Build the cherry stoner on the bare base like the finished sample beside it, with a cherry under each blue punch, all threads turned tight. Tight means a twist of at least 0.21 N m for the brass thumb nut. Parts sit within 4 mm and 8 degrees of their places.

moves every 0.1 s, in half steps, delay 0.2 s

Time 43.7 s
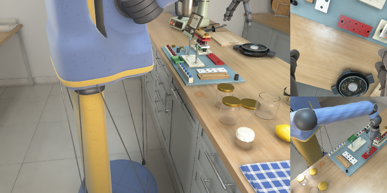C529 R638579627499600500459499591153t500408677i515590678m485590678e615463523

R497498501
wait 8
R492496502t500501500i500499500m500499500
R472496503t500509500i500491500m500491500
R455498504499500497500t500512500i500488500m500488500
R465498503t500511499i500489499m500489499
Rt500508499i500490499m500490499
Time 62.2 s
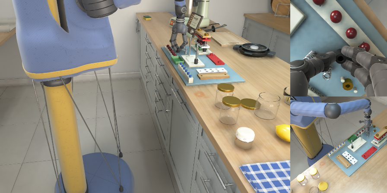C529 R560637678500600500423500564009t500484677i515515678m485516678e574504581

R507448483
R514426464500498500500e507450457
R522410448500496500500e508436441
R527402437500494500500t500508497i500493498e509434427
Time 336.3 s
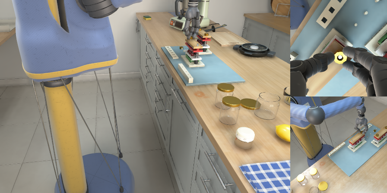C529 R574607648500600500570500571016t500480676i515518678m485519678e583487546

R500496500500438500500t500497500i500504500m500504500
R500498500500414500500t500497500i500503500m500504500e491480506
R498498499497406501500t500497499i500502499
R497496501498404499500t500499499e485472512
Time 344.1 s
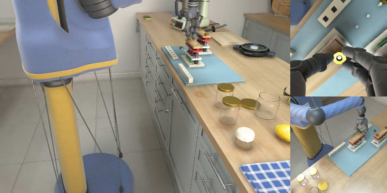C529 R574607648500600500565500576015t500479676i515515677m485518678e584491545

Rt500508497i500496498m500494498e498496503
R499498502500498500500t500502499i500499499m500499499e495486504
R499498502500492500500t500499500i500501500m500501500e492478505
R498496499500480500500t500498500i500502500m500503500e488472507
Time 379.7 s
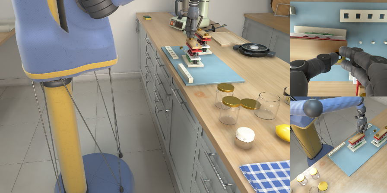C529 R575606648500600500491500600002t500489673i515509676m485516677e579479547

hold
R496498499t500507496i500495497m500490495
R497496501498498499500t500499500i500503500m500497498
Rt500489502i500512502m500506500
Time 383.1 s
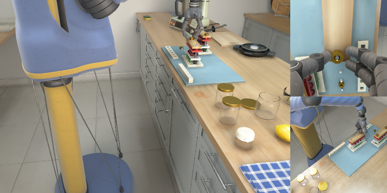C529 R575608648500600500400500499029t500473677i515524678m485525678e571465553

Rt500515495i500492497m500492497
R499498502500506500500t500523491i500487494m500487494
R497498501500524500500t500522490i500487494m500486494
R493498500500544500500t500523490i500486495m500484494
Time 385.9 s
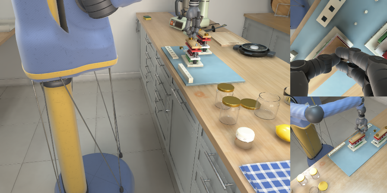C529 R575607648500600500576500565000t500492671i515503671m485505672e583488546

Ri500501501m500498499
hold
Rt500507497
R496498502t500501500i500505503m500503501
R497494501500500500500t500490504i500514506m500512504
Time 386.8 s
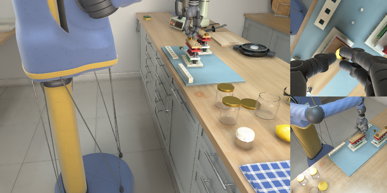C529 R574606648500600500578500562017t500478676i515515675m485520677e583488545

Ri500517505m500501500
R497508501i500517505
R494514501i500517505m500498500
R494516501i500518505
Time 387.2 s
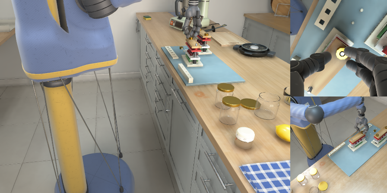C529 R574605648500600500578499562027t500474677i515520676m485526678e583488545

Ri500518506
Ri500518506
Ri500519507
Ri500520507
R498516503497498501500
R498516503497494501500i500521508
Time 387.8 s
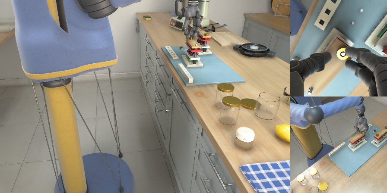C529 R574605648501600501579499562027t500474677i515521675m485525678e583488544

R498516503497482501500i500522508
R499514502496466502500i500523508
R498516503496440502500i500524508e494490513
R496516502496416499500i500524507e490480515
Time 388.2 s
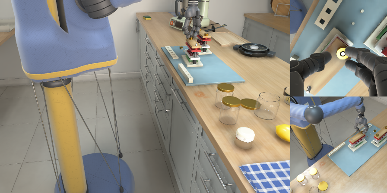C529 R574605648501600501572498569027t500474677i515522676m485525678e583487544

R493518503496404499500i500519505e489482517
R497500501497404501500i500490497e487474508
R498494499498404499500i500483495
R498494496498404499500i500484495e487472508
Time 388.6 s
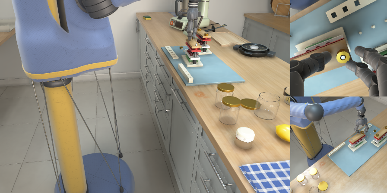C529 R574608649500600500518500598038t500474677i515543683m485525678e580482547

R498496499498402499500m500498499
R499496502500402500500i500494498e485472512
R497498501499400502500m500496499
R498496499498400499500i500499500m500496499e481470514
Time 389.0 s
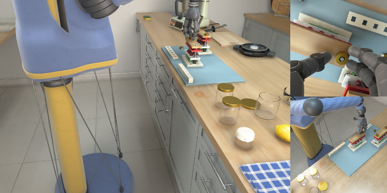C529 R575607648501600500447500585030t500474677i515526678m485527679e577475549

R499498502498402499500
R499496502498402499500e479470517
R499498502500400500500
R498498503500404500500m500499500e479472517
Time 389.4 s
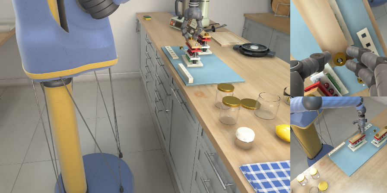C529 R575607648500600500406500534029t500474677i515525678m485525678e573469551

R496500502500420500500m500501500e488488514
R496498502498440499500e507512500
R497500501500468500500
R497500501500490500500
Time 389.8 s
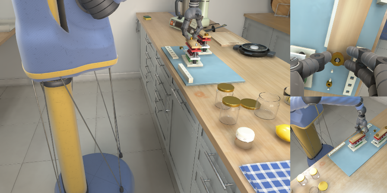C529 R575607649500600500408500460028t500473677i515525678m485524678e570464553

hold
Rt500501499
Ri500496500m500496500
R496498502i500489500m500489500
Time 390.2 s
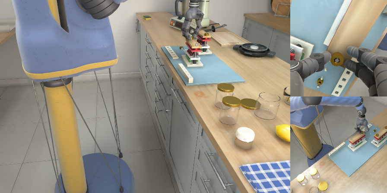C529 R575608649500600500412500452029t500473677i515525678m485524678e570465553

R495496504t500507498i500496499m500497499
Rt500515495i500493497m500493497
R496498502500506500500t500524491i500489494m500489494
R496498499500526500500t500524490i500488494m500487494
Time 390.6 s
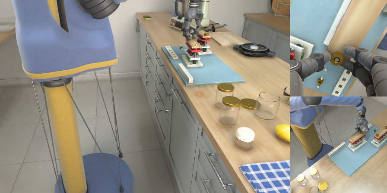C529 R575608649500600500412500452022t500474676i515518678m485518678e570465554

R494498498500544500500t500524490i500489496m500485494
R493498496500554500500t500523490i500494498m500484494
R493498496500556500500i500496499
R492502497500556500500t500517494m500486495e515526495
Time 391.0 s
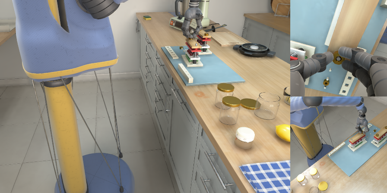C529 R576607649500600500404500473011t500479675i515508673m485517676e572468552

R494506498499556502500t500513495m500488496e513526499
R495508497499556502500i500499500m500488496
R496510495499556502500t500514494m500487496
R496510495499556502500t500514494i500498500m500486495
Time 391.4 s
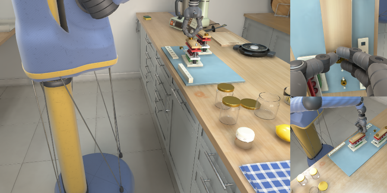C529 R575606649501600501400500510000t500487673i515505672m485515675e574470550

R496510495499558502500e513526499
R493508496497558501500
R492508495497556501500t500512494
R492510495499556502500
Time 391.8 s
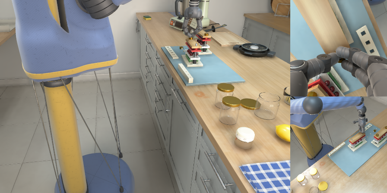C529 R575606649500600501416500554000t500490672i515504672m485517677e577475549

R494510494499558502500
R496510495499558502500e512526500
R498510496498558499500
R498510496498558499500
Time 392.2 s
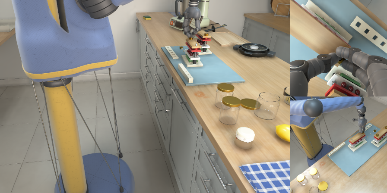C529 R575606649500600501440499580000t500490672i515504672m485518677e579479547

R498510496499558502500
R498508496499556502500
R495508497497556501500t500509495i500500499m500483494e507522504
R495508497497558501500t500507497i500502501m500486496e506520506
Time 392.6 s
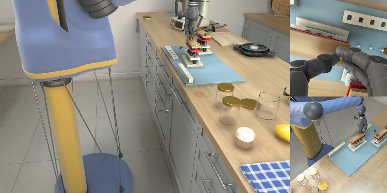C529 R575606649500600502483499599000t500491672i515504672m485519677e582484545

R493510496497558501500i500501500m500485495e508524503
R494510494499558502500t500508496e504516505
R495508497499556502500i500499500m500483494e496494509
R495508497499556502500t500507496e497496508
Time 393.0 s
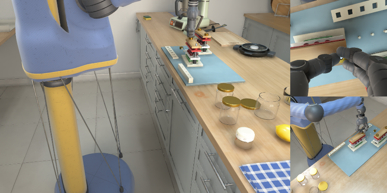C529 R574606649501600501520499598000t500492671i515505672m485520677e582486545

R494508498499558502500t500508496i500498500m500483494e504514505
R493508500499560502500e508528505
R492508502499558502500e509528504
R493506503499536502500t500508496
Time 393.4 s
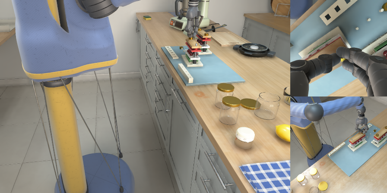C529 R575606648501600501563499578000t500493671i515504671m485515676e582486546

R492506505499514502500
Rm500495498
Rt500510496i500496500m500493498
Rt500509496
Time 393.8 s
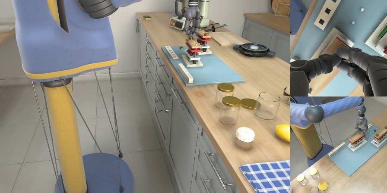C529 R574607648500600500579500562000t500494670i515504671m485506673e583487546

R496500502t500503499i500502502m500499500
R496494502t500490503i500512505m500510503
R496494502t500481505i500520506m500518504
Rt500481505i500519506m500519505
Rt500488503i500518505m500520504
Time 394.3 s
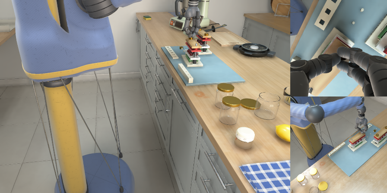C529 R574606648500600500579500562000t500490672i515508673m485508674e582487546

Ri500515504m500518504
Ri500513504
R499508502i500514504m500501500
R499514502i500515504m500495499
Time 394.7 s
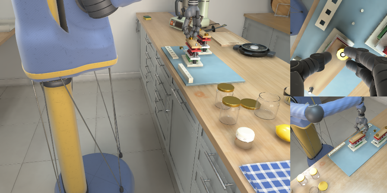C529 R574605648500600500579500562028t500474676i515519676m485530679e582487546

Ri500516505m500494499
Ri500518506
R499512502i500519506
Ri500520507
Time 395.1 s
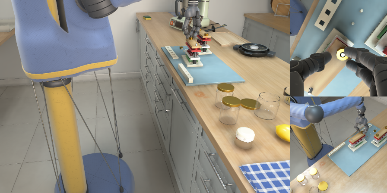C529 R574606648500600501579499562026t500474677i515519675m485526678e583487545

Ri500521507
R497514501498498499500i500522507
R498516499498494499500i500524507
R498514499497482501500i500524508
R500514500497466501500i500525508
R499514502497440501500i500525508e492488512
